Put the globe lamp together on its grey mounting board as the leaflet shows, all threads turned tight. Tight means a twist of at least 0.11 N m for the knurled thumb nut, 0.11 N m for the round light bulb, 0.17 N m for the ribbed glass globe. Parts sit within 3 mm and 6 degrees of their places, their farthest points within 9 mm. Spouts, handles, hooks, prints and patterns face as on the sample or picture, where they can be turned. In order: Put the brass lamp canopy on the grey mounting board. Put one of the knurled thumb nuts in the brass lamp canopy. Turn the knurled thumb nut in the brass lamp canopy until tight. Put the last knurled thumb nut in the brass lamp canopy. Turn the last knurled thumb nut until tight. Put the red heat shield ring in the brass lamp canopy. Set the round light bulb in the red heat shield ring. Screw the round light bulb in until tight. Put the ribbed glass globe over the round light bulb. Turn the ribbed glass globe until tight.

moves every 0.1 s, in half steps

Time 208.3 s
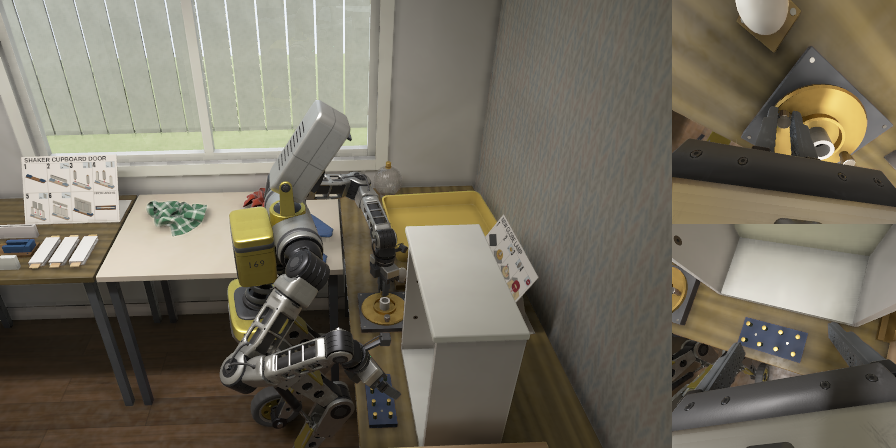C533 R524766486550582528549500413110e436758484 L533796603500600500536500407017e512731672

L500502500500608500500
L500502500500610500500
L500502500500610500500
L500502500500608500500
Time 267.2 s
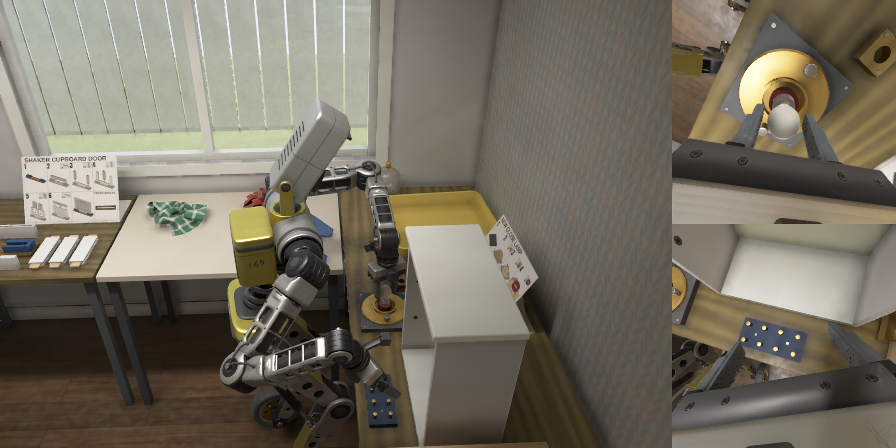C533 R524766486550582528549500413110e436757484 L533785588500600500586500551050e521713657

L500498500500394500500e500498498
L500500500500390500500
L500500500500388500500
L500500500500388500500
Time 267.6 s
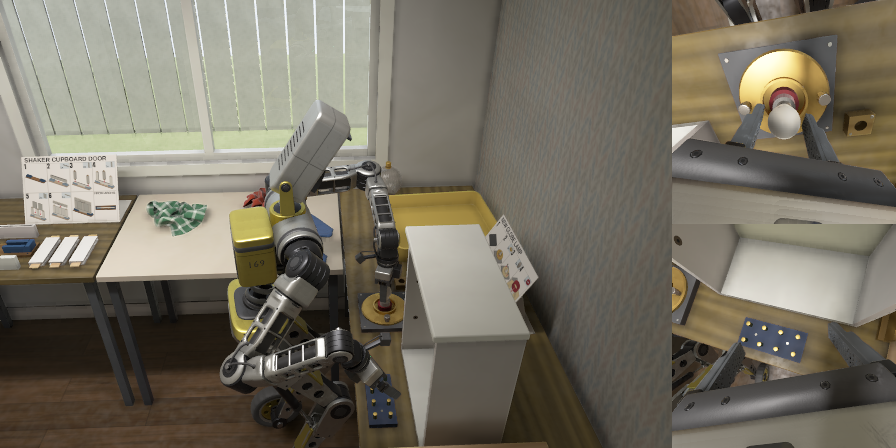C533 R524766486550582528549500413110e436758484 L533785588500600500522500598050e521713657

L500500500500388500500
L500500500500388500500
L500500500500388500500
L500500500500388500500e500498500
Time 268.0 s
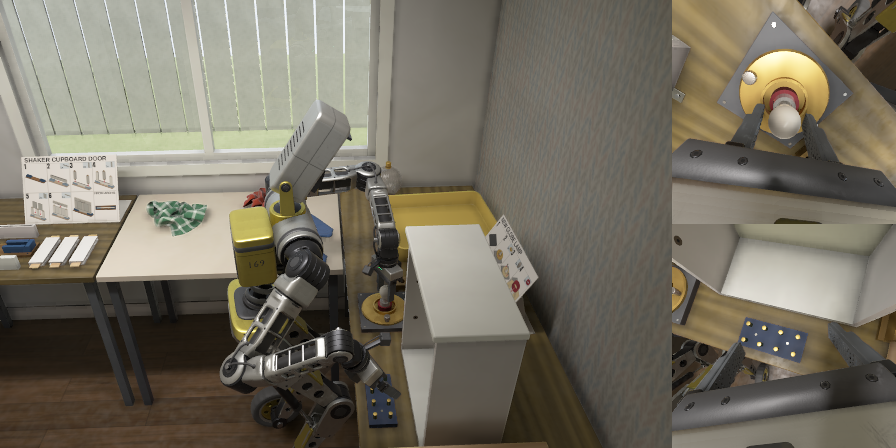C533 R524766486550582528549500413110e436758484 L533785588500600500443500582050e521714657

L500500500500390500500
L500500500500390500500
L500502500500388500500
L500500500500388500500
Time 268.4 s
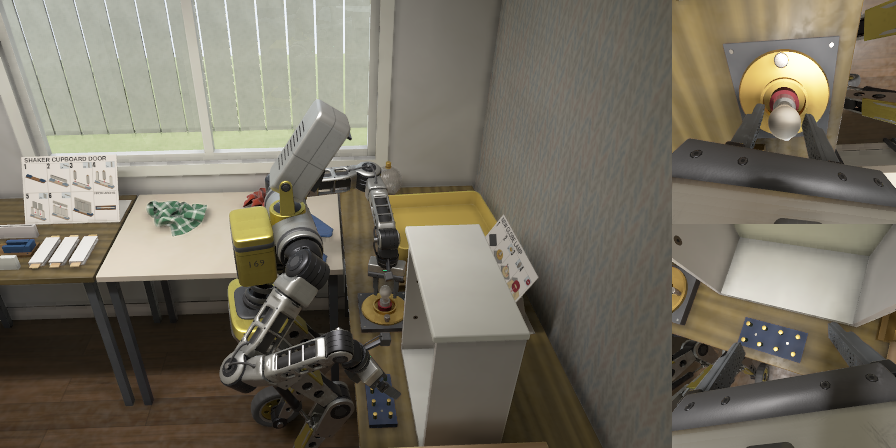C533 R524766486550582528549500413110e436757484 L533785588500600500403500524050e521715657

L500500500500388500500
L500500500500388500500
L500500500500388500500
L500500500500388500500
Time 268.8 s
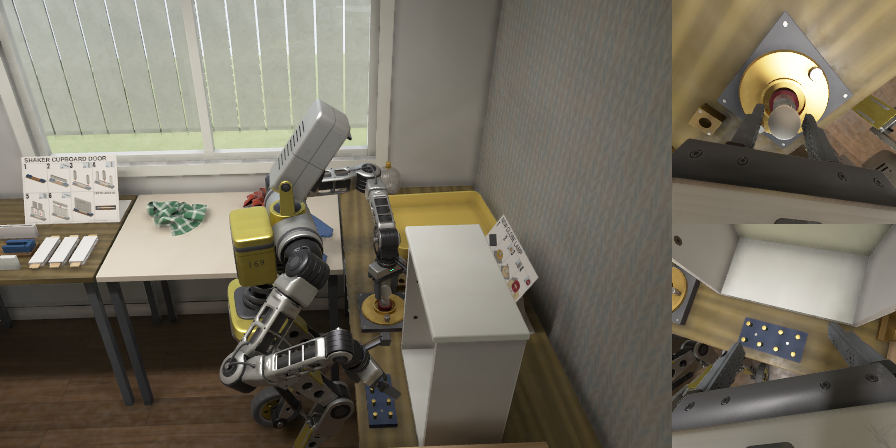C533 R524766486550582528549500413110e436757484 L533785588500600500423500437050e521716657

L500500500500390500500e500500500
L500500500500390500500
L500500500500388500500
L498500500500388500500
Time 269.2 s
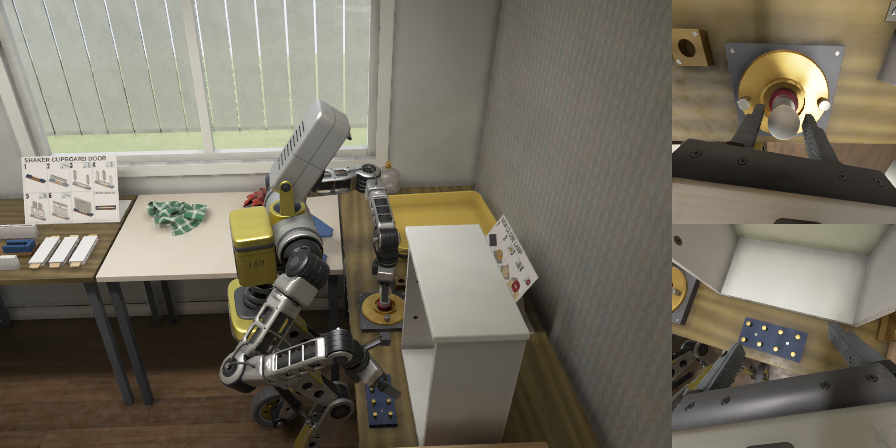C533 R524766486550582528549500413110e436757484 L533785588500600500494499400050e520717658

L500500500502388500500
L500500500502388500500
L500500500500388500500
L500500500500390498500
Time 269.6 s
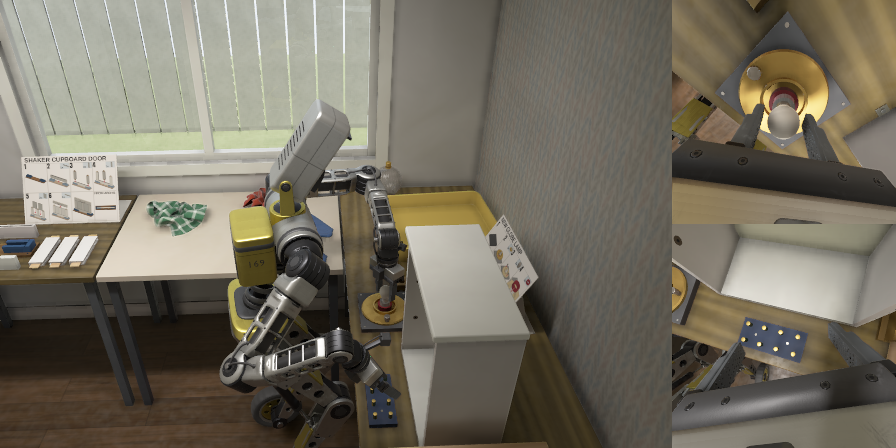C533 R524766486550582528549500413110e436757484 L533785588500600500569500428050e520718658

L500500500500390500500e500502500
L500500500500394500500
L500500500500420500500
L500500500500452500500
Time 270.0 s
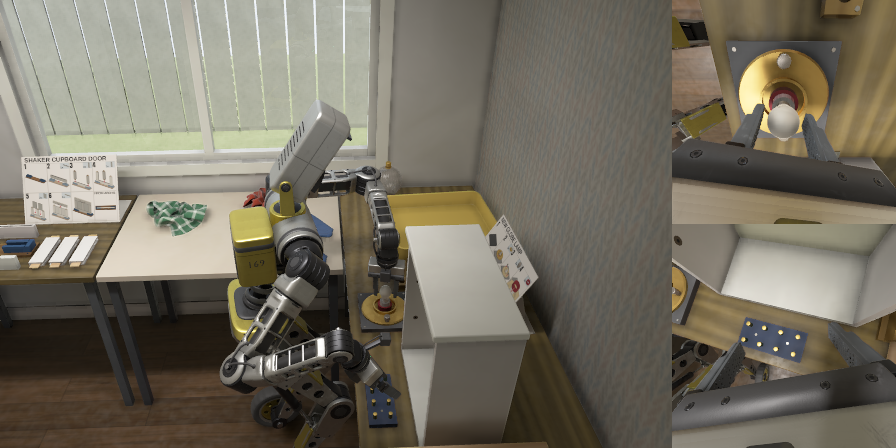C533 R524766486550582528549500413110e436758484 L533785588500600500599500485050e520719658

L500502500500478500500
hold
hold
L500500500500500500485
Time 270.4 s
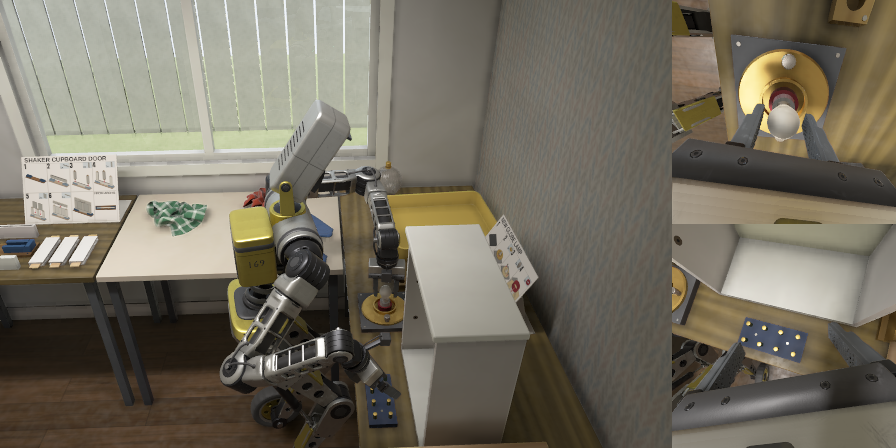C533 R524766486550582528549500413110e436757484 L533785588500600500600500491050e520719658

hold
hold
hold
L500500500500508500497
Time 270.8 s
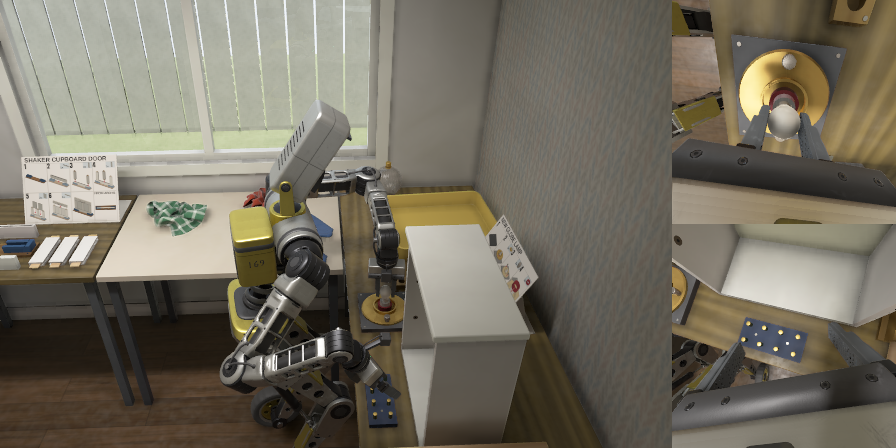C533 R524766486550582528549500413110e436757484 L533785588500600500600500491036e520719658

L500500500500546500500
L500500500500588500496
L500500500500608500509
L500500500500612500500
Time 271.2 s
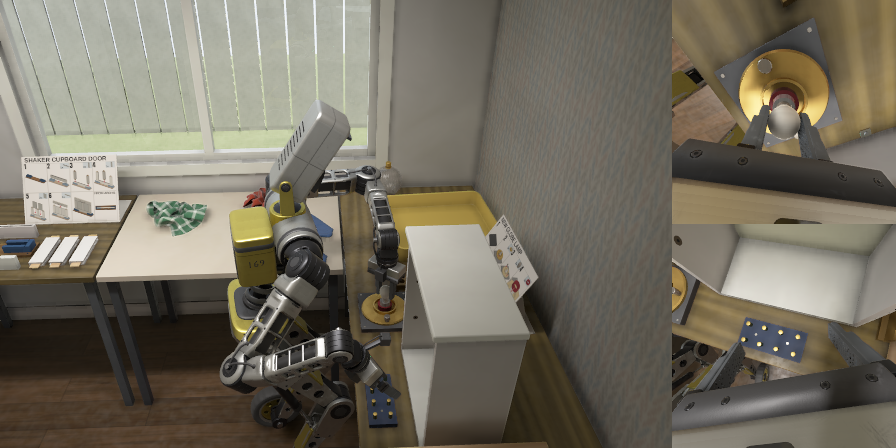C533 R524766486550582528549500413110e436757484 L533785588500600500575500434036e520718658

L500500500500612500500
L500500500500612500500
L500500500500612500500
L502500500500612500500
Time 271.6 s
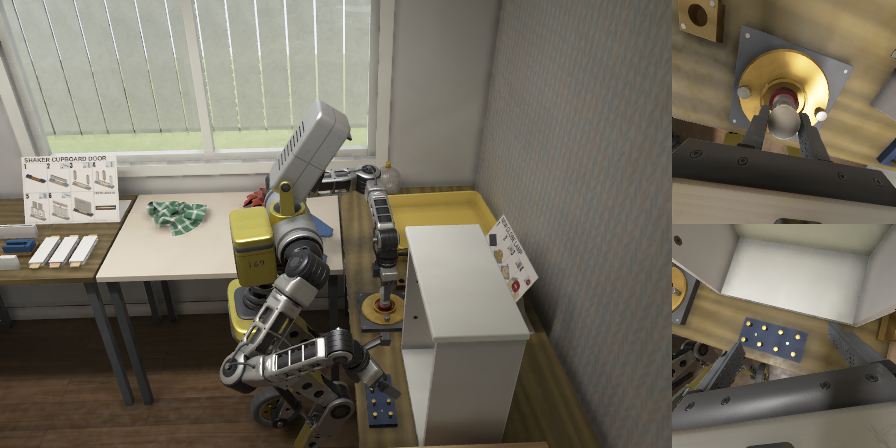C533 R524766486550582528549500413110e436758484 L533785588500600500502500400036e520717658

L502500500500610500500
L502500500500610500500
L500500500500612500500e502488494
L500500500500612500500
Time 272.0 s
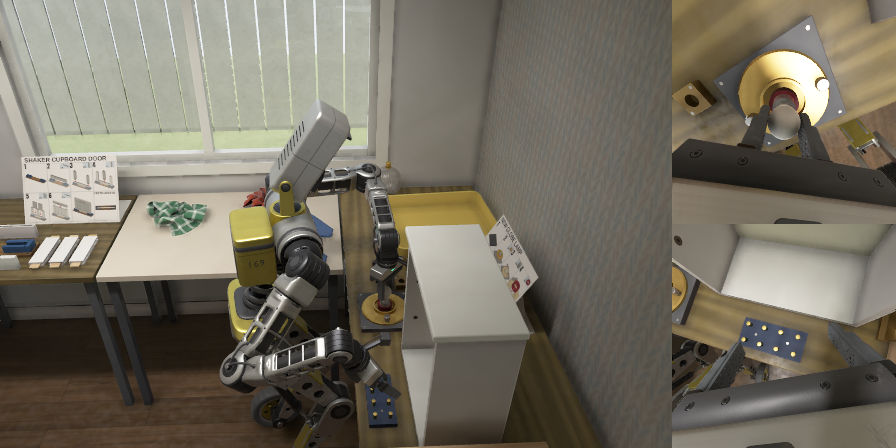C533 R524766486550582528549500413110e436757484 L533785588500600500428500430036e521716657

L502500500500612500500
L502500500500612500500
L502500500500612500500
L500500500500612500500
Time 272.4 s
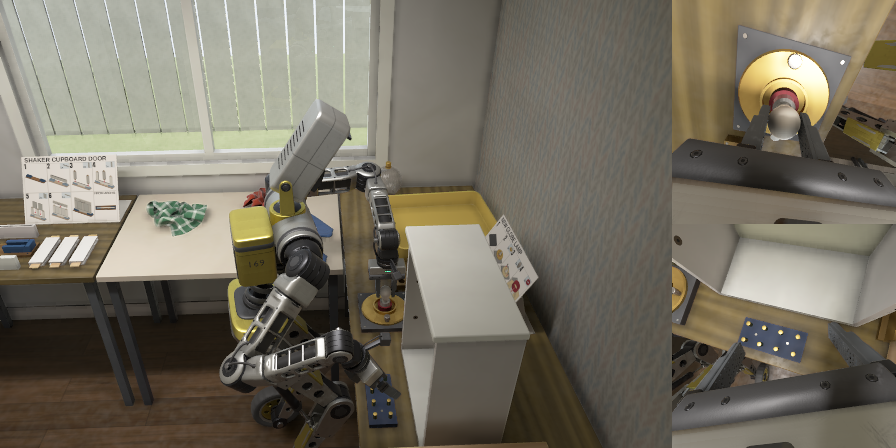C533 R524766486550582528549500413110e436757485 L533785588500600500400500506036e521715657

L500500500500612500500
L502500500500612500500
L502500500500612500500
L502500500500612500500
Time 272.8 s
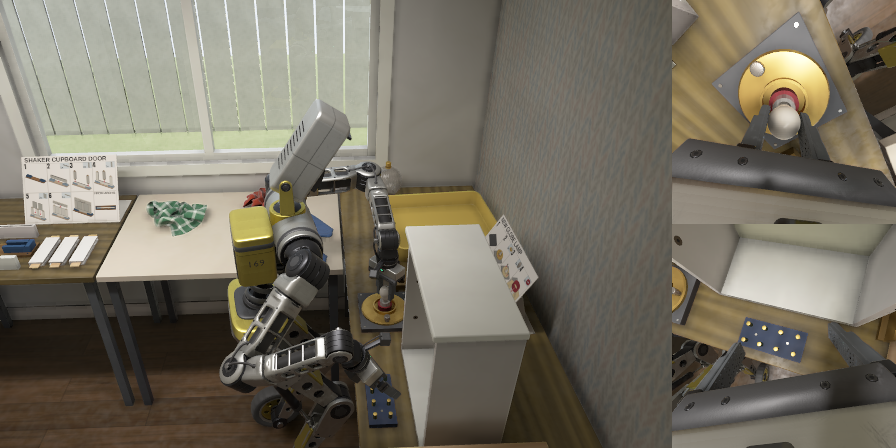C533 R524766486550582528549500413110e436757485 L533785588500600500437500577036e521715657

L500500500500610500500
L500500500500610500500
L500500500500612500500
L502500500500612500500
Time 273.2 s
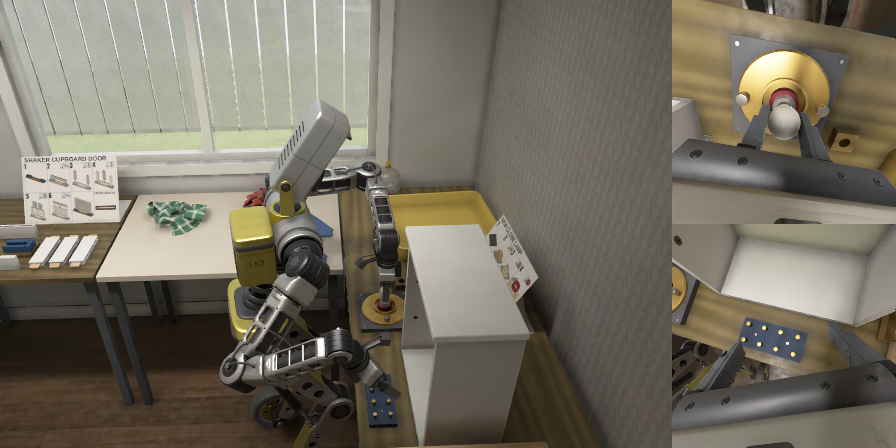C533 R524766486550582528549500413110e436757485 L533786588500600500514500599036e521714657

L502500500500612500500
L500500500500612500500
L500500500500612500500
L500500500500606500500
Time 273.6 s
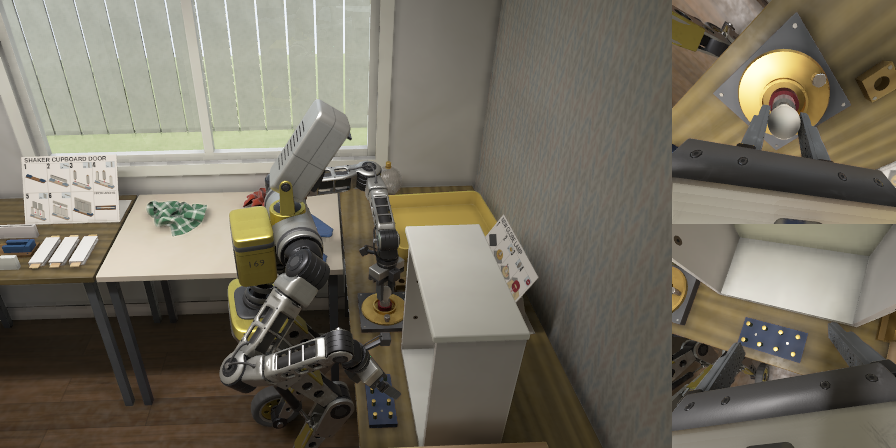C533 R524766486550582528549500413110e436757485 L533786588500600500582500558036e521714657

L500500500500580500500
L502498500500548500500
L502498500500522500500
hold
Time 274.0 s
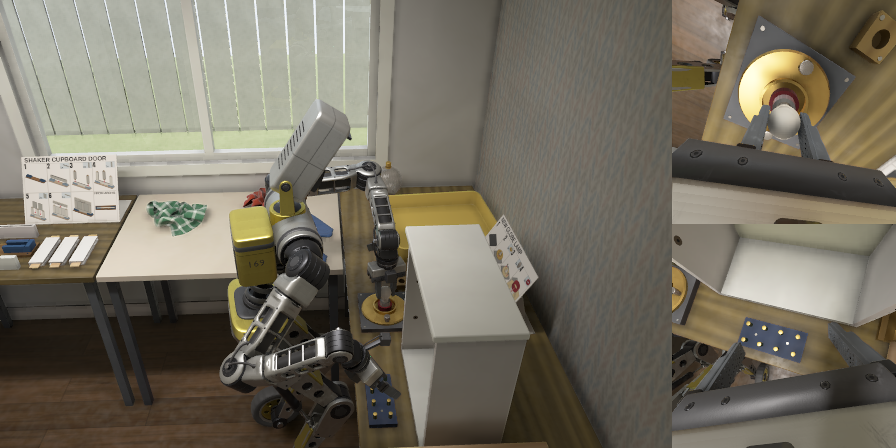C533 R524766486550582528549500413110e436757485 L533786588500600500596500529036e521714657

hold
L500498500500500500514
L500496500500492500500e500492498
L500496500500454500500e500492500
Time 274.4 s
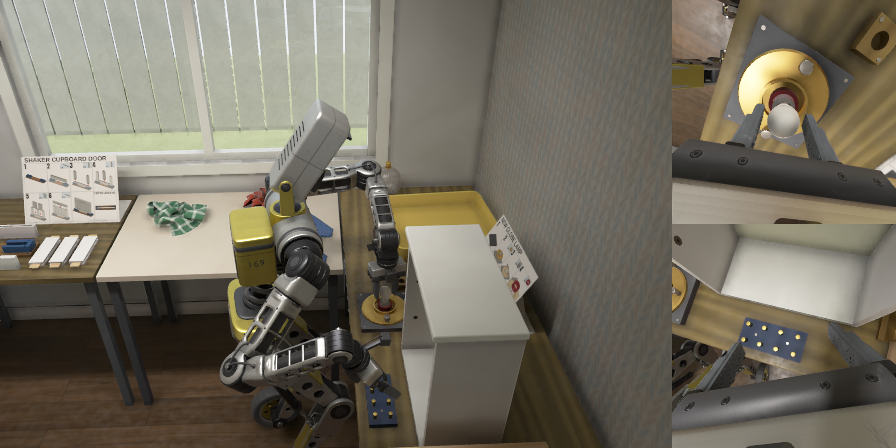C533 R524766486550582528549500413110e436757484 L533785588500600500594500535050e521713657

L500500500500412500500
L500502500500392500500
L500500500500388500500
L500500500500388500500
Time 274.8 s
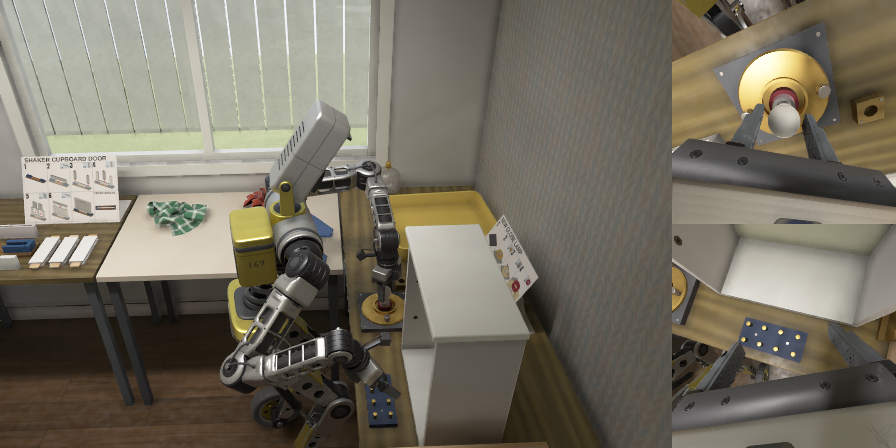C533 R524766486550582528549500413110e436758484 L533785588500600500542500591050e521713656

L500500500500388500500
L500500500500388500500
L500500500500388500500
L500500500500388500500
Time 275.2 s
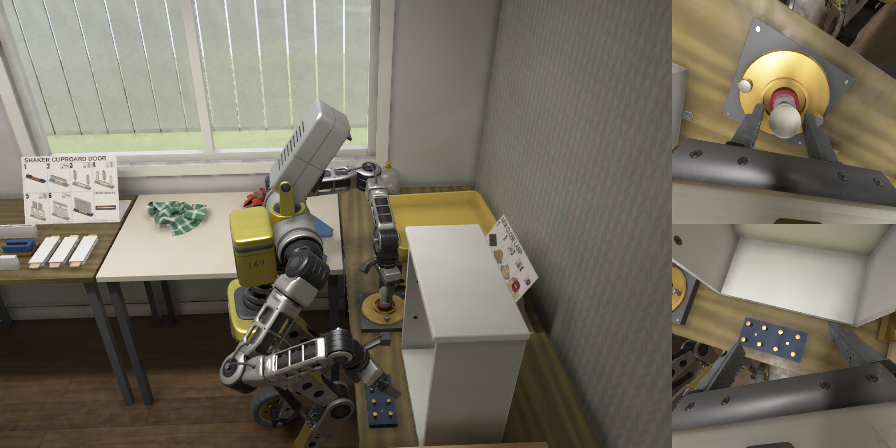C533 R524766486550582528549500413110e436758484 L533785588500600500461500592050e521714657

L500500500500388498500
L500500500500388498500e500496502
L500500500500388500500
L500500500500388500500
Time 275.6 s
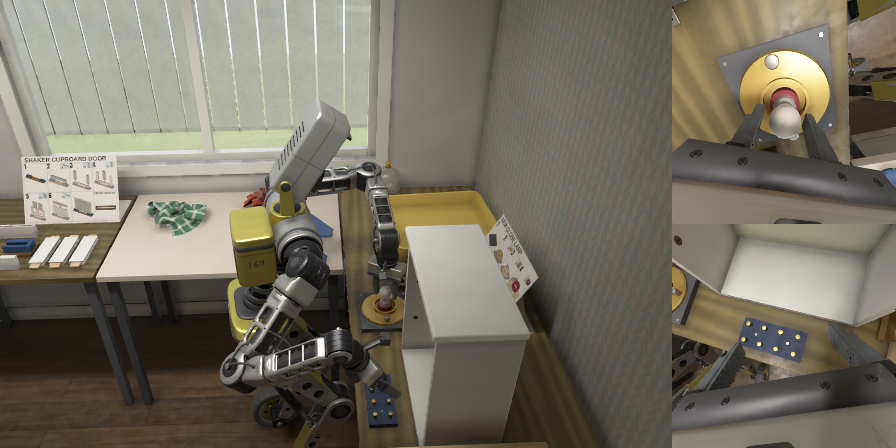C533 R524766486550582528549500413110e436757484 L533785588500600500406500534050e521714657

L500500500500388500500
L498500500498390500500
L500500500500390500500
L500500500500388500500
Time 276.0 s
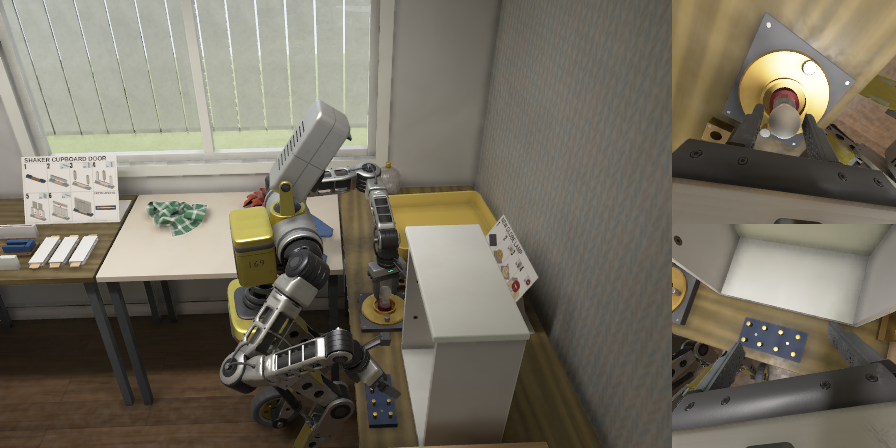C533 R524766486550582528549500413110e436757484 L533785588500600500411500454050e521715657

L500500500500388498500
L500500500500388498500
L500500500500388500500
L500500500500388500500e500500500
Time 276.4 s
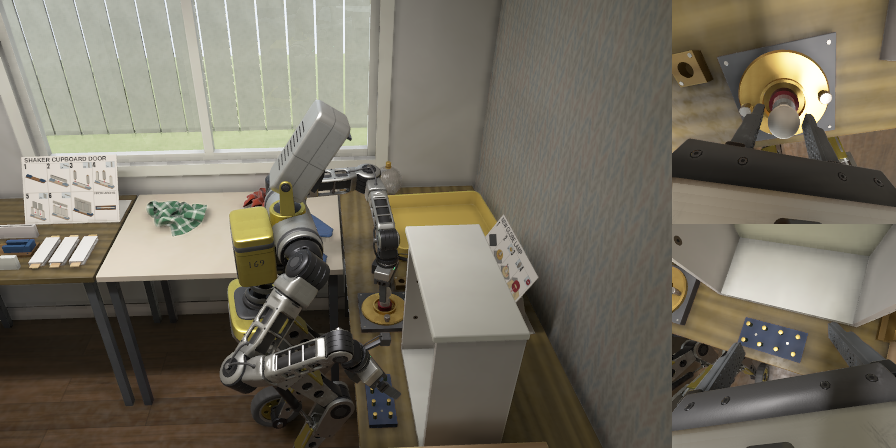C533 R524766486550582528549500413110e436757484 L533785588500600500474500404050e521717657

L500500500500388500500
L500500500500388500500
L500502500500388500500
L500500500500388500500
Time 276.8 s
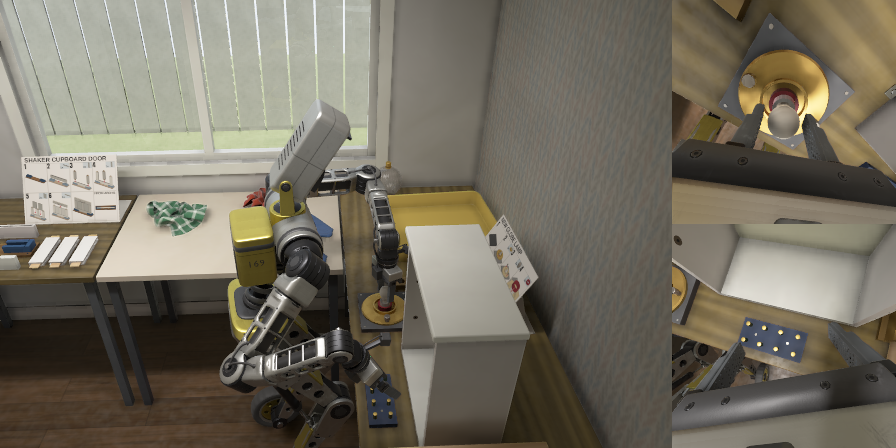C533 R524766486550582528549500413110e436757484 L533785588500600500553500415050e520718657

L500500500500388500500
L500500500500388500500
L500500500500394500500e500502500
L500500500500422500500
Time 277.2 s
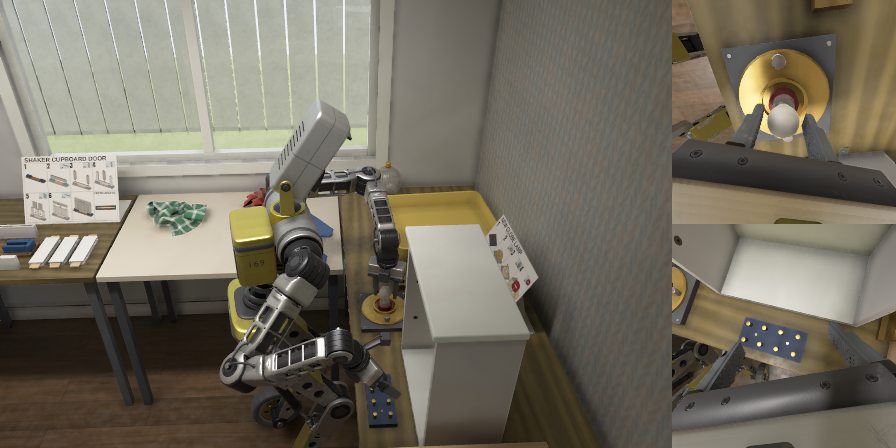C533 R524766486550582528549500413110e436757484 L533785588500600500597500478050e520719658

L500500500500452500500
L500500500500478500500
hold
hold
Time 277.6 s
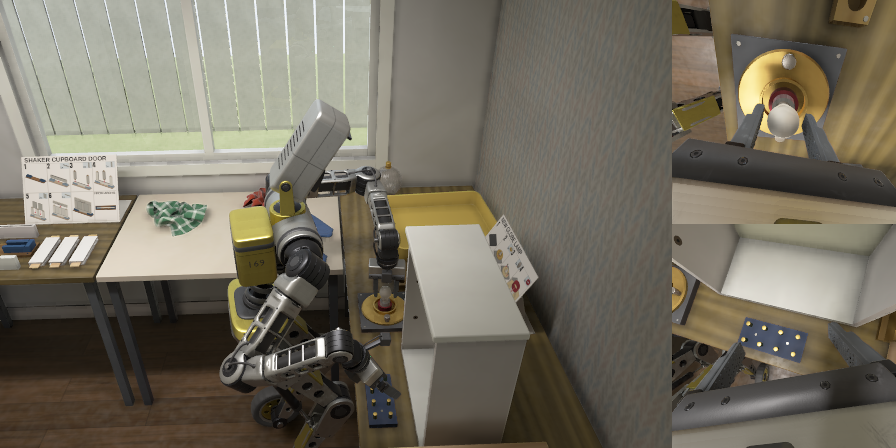C533 R524766486550582528549500413110e436757484 L533785588500600500600500492050e520719658

L500500500500500500485
hold
hold
L500500500500500500497
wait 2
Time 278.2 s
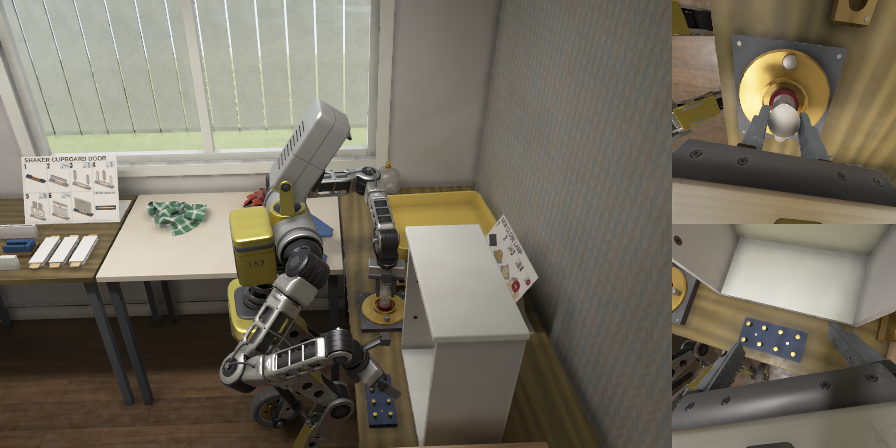C533 R524766486550582528549500413110e436757485 L533785588500600500600500492036e520719658

L502500500500508500496
L502500500500546500509
L500500500500588500500
L500500500500608500500
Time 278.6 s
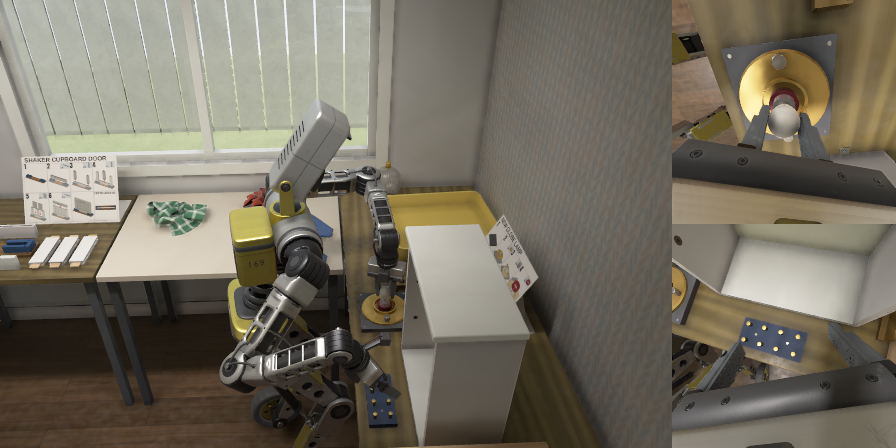C533 R524766486550582528549500413110e436757485 L533785588500600500592500461036e520719658

L500500500500612500500
L500500500500612500500
L500500500500612500500
L500500500500612500500
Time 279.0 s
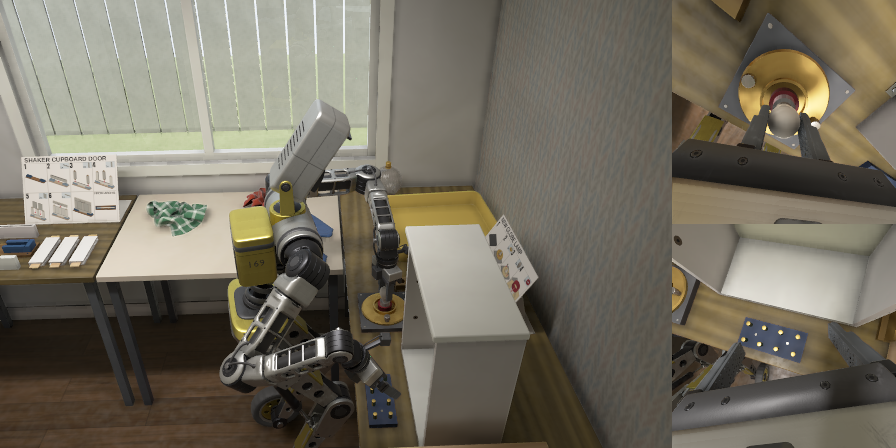C533 R524766486550582528549500413110e436757484 L533785588500600500533500406036e520718658

L500500500500612500500
L500500500500612500500
L500500500500612500500
L500500500500612500500
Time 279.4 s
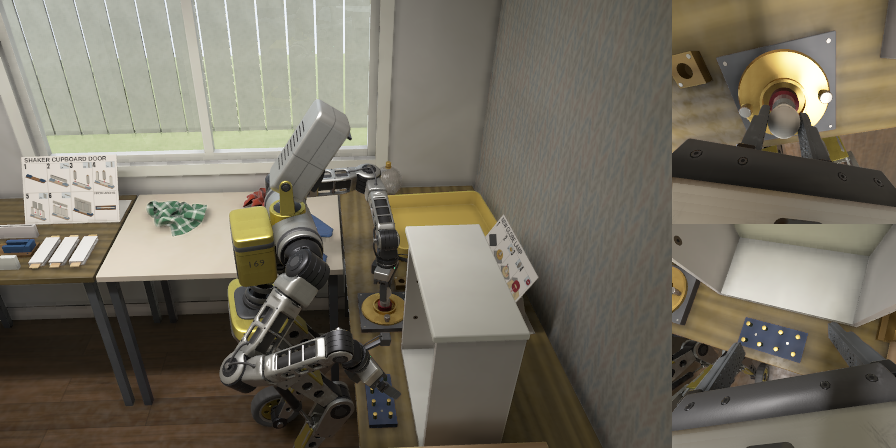C533 R524766486550582528549500413110e436757484 L533786588500600500453500412036e521717657

L500500500500612500500
L500500500500612500500
L500500500500612500500e502490494
L500500500500612500500
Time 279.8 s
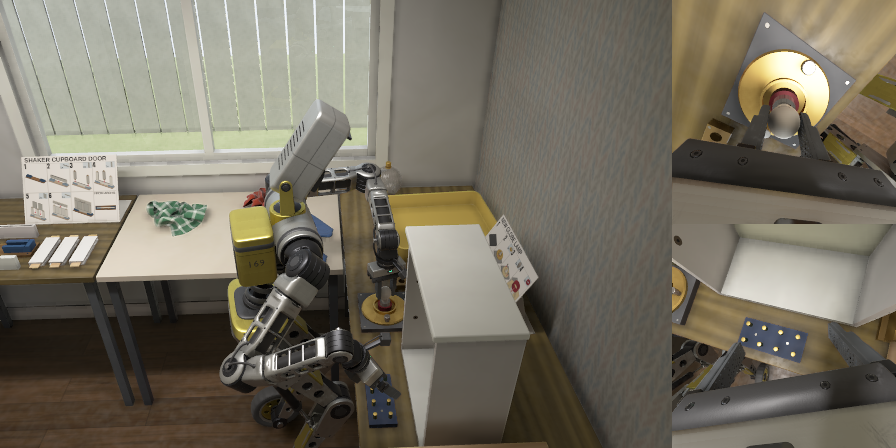C533 R524766486550582528549500413110e436757484 L533786588500600500403500475036e521715657

L502500500500612500500
L502500500500612500500
L500500500500612500500
L500500500500612500500
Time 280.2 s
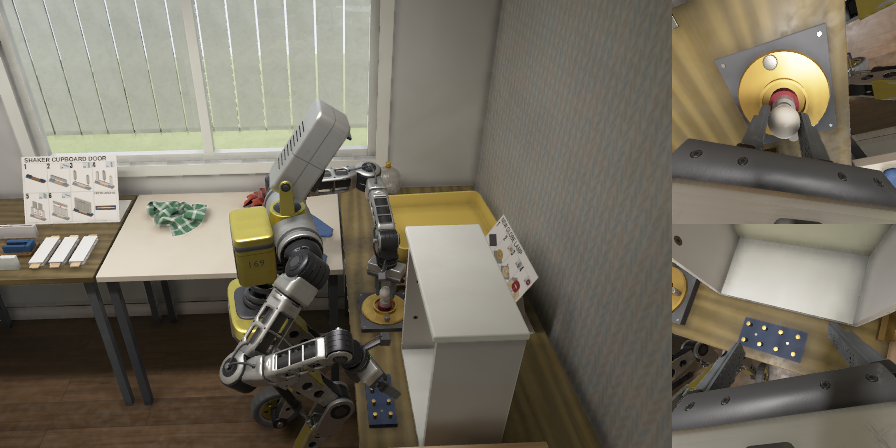C533 R524766486550582528549500413110e436757484 L533786588500600500416500554036e521714657

L500500500500612500500
L502500500500612500500
L502500500500612500500
L502500500500610500500
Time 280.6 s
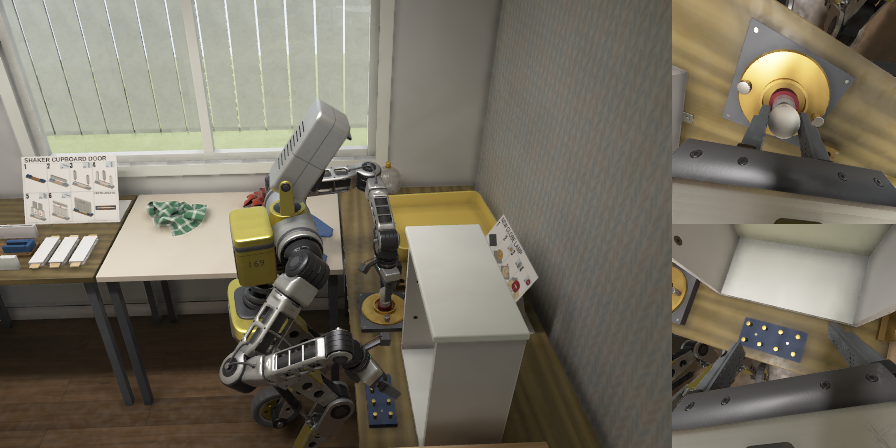C533 R524766486550582528549500413110e436757484 L533786588500600500483500599036e521714657

L502500500500606500500
L502500500500580498500
L502500500500548498500
L502500500500522500500
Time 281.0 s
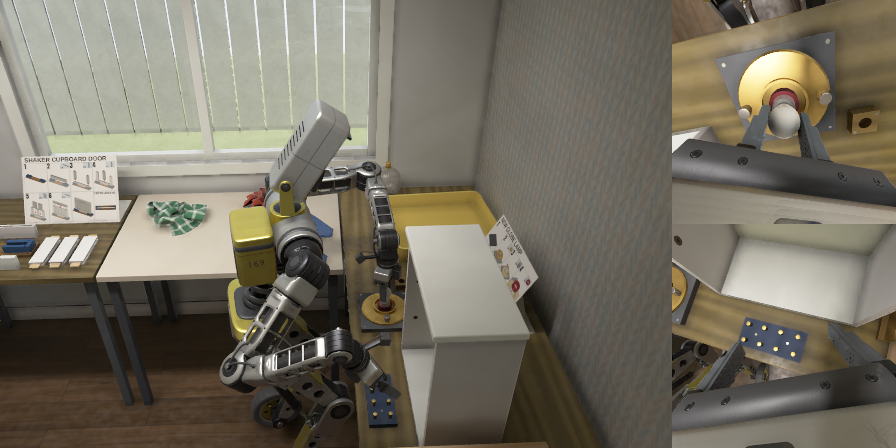C533 R524766486550582528549500413110e436757484 L533786588500600500541500591036e521714657

hold
hold
L502500500500538500500
L502500500500578500500
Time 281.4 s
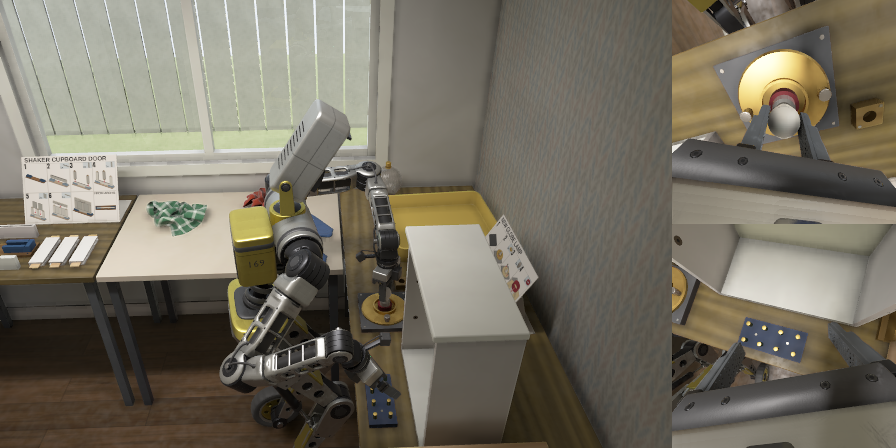C533 R524766486550582528549500413110e436757484 L533786588500600500553500585036e521714657

L502498500500594500500
L502498500500590500500e500490500
L502498500500568500500
L502498500500542500500
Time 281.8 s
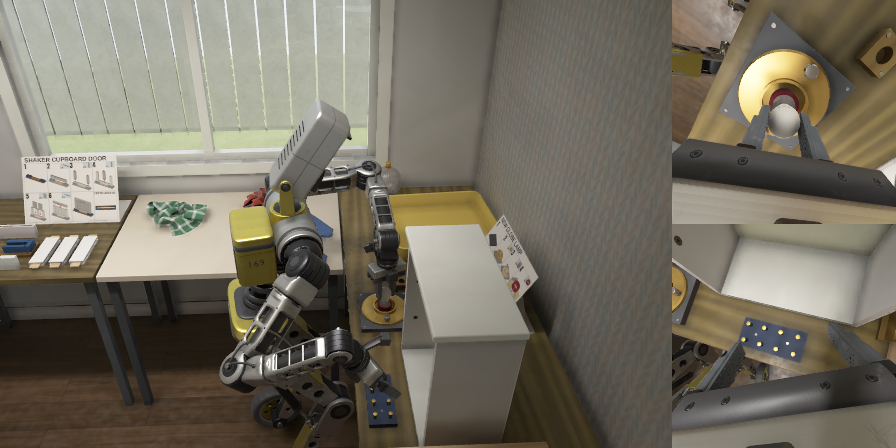C533 R524766486550582528549500413110e436757485 L533786588500600500592500539036e521713656

L502498500500520500500
L502498500500508498514
hold
hold
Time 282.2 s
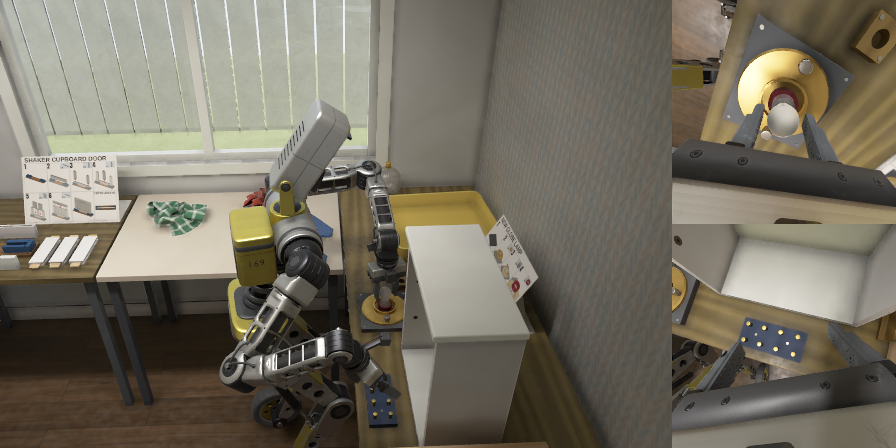C533 R524766486550582528549500413110e436757485 L533786588501600500595499530050e521712656

hold
L498500500500492502500
L498500500500454502500
L500500500500412500500
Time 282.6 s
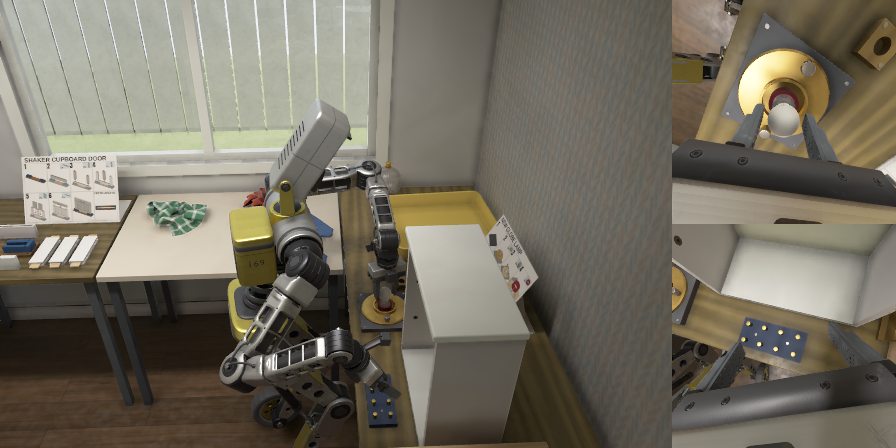C533 R524766486550582528549500413110e436757485 L533786588500600500590500543050e521713656

L500500500500392500500
L500500500500388500500
L500500500500386500500
L500500500500390500500
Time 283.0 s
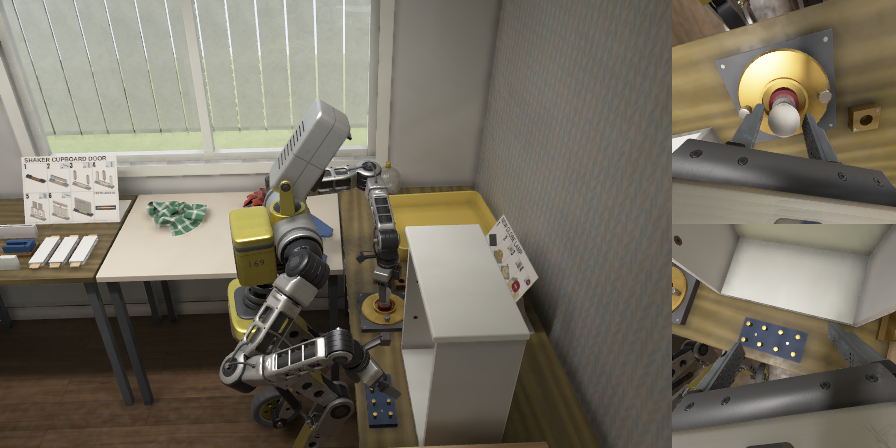C533 R524766486550582528549500413110e436757485 L533786588500600500531500595050e521714657

L500500500500410500500
L500500500500434500500
L500500500500464500500
L500500500500486500500
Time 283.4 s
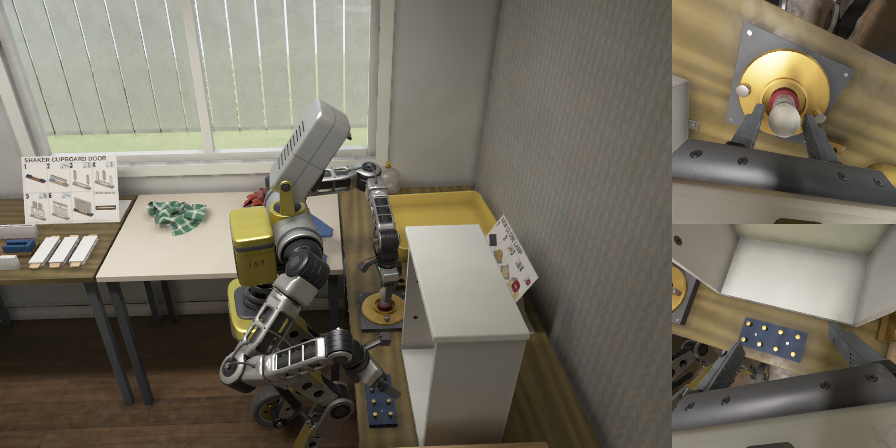C533 R524766486550582528549500413110e436757485 L533786588500600500481500598050e521714657

Le502494498
L500502500500500500485
hold
L500500500
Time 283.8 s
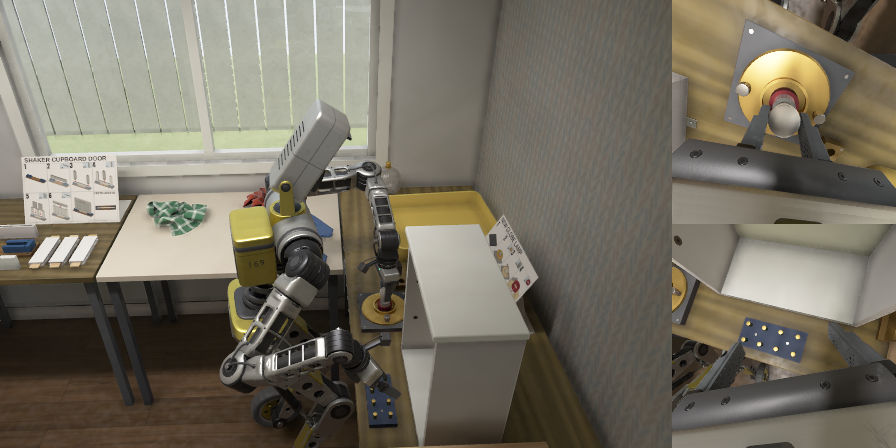C533 R524766486550582528549500413110e436757484 L533786588500600500479500598037e521714657

L500500500500502500497
L500500500500506500500
L500500500500534500500
L500500500500560500496
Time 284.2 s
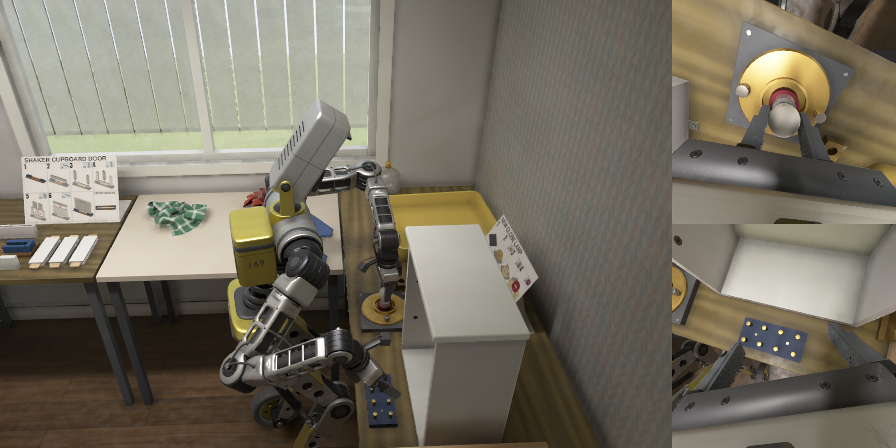C533 R524766486550582528549500413110e436757484 L533786588500600500488500599037e521714657

L498500500500556500500
L496500500500538500500
L496500500500524500500
L496500500500516500508
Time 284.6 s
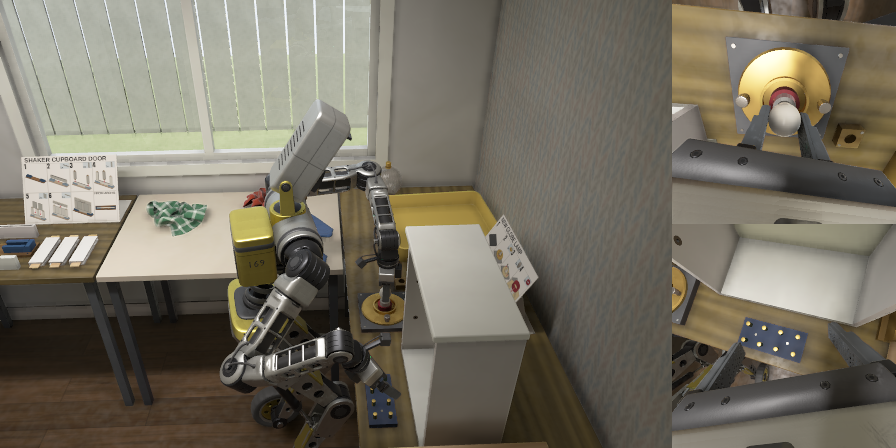C533 R524766486550582528549500413110e436757484 L534786588500600500511500599036e521713657

hold
hold
hold
hold
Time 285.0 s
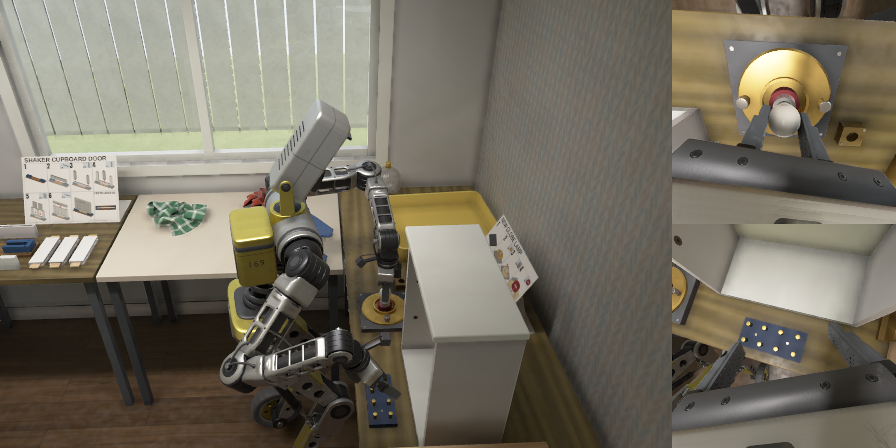C533 R524766486550582528549500413110e436757484 L533786588500600500515500599036e521713657

L498500500500504500514
hold
hold
hold
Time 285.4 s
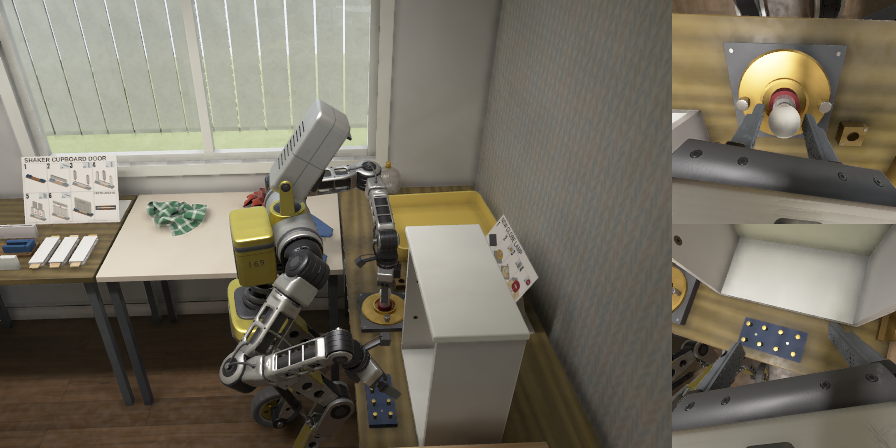C533 R524766486550582528549500413110e436757484 L533786588500600500516500599050e521713657

L500490500
L500474500
L502460504500494498500
L502454512500482496500
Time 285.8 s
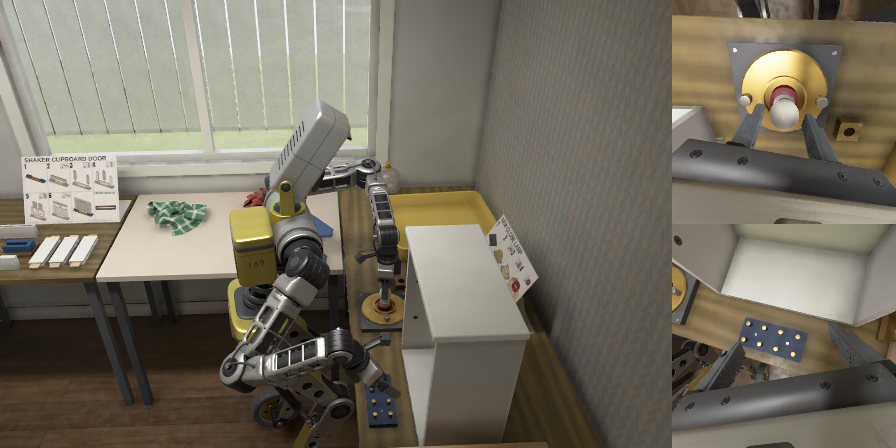C533 R524766486550582528549500413110e436757484 L533781588501600500515500599050e520711658

L503460520502472494500
L503470526500466492500
L505478528500462492500
L505482530500462492500
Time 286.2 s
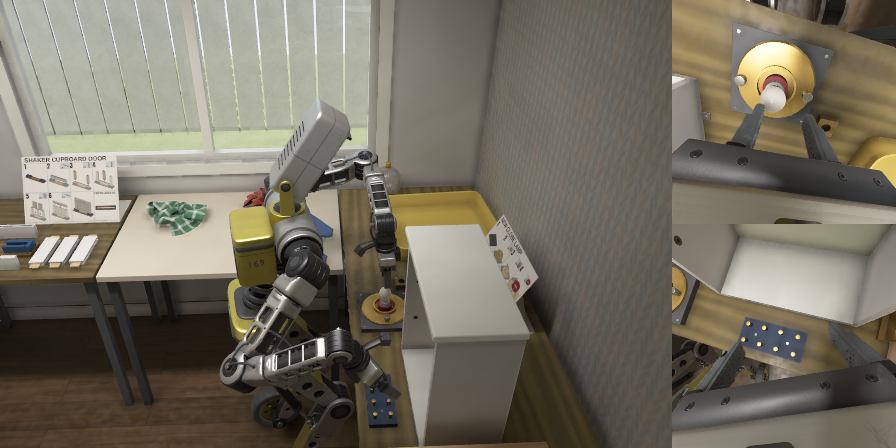C533 R524766486550582528549500413110e436757484 L534774593506600500491500600050e518706663

L505484532500462492500
L503484536498462492500
L503484538498462492500
L505486538498464490500
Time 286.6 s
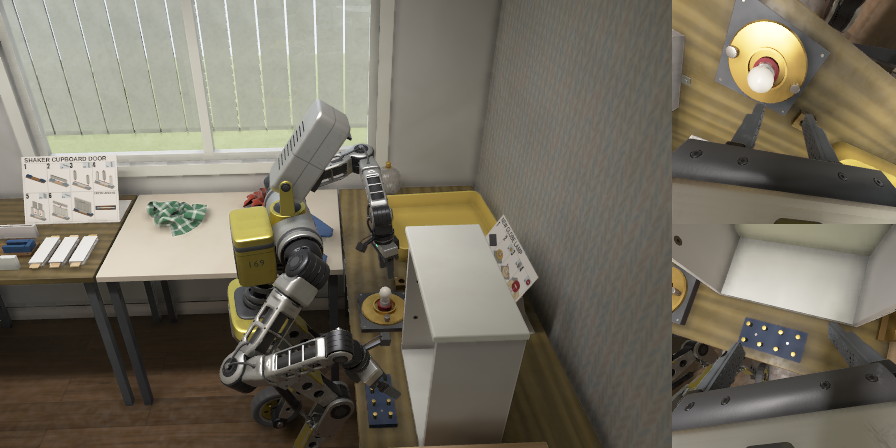C533 R524766486550582528549500413110e436757484 L535770600512599502463503593050e515703669

L505486540498464490500e479482535
L504488544496462492500
L504488544496462492500
L504490546496464492500
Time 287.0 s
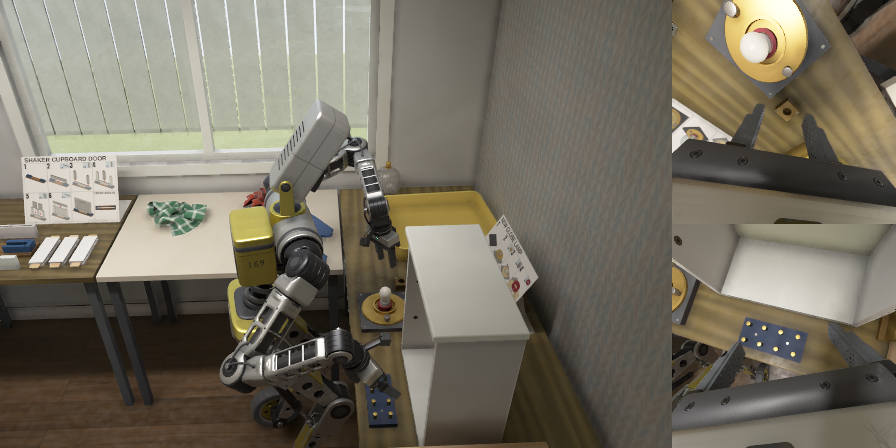C533 R524766486550582528549500413110e436757484 L536768610518598503439508579050e510700677

L506490548496464492500
L506490550496462492500
L506490550496462492500
L504490552496464492500
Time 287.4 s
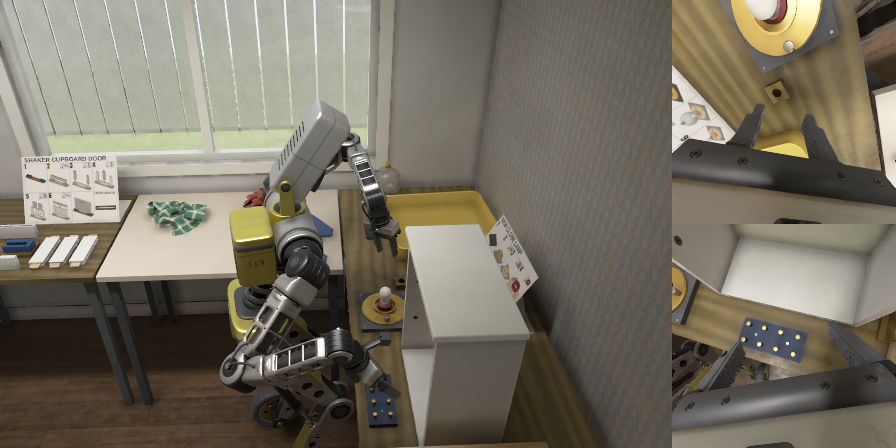C533 R524766486550582528549500413110e436757484 L537765620523597506421515559050e504700685

L504492554494464490500
L504492556494464490500
L504492558494462492500
L506492558494462492500
